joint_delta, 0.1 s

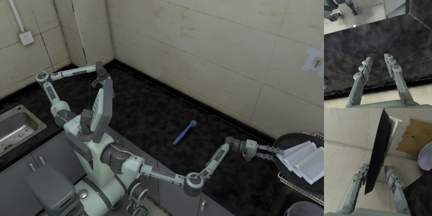R joints 73 69 -79 74 -7 -73 6, 646 -757 968, 37 -93 0, 0 -1 -100, 44. L joints 127 76 -114 118 -83 89 -139, 476 342 904, 17 0 -98, 0 100 0, 40. Torso joints 285. Camera -326 -827 2027, 56 48 -68, 65 -76 -1

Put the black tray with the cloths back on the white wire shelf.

R499503501511500493500501 L500501500500500500500501
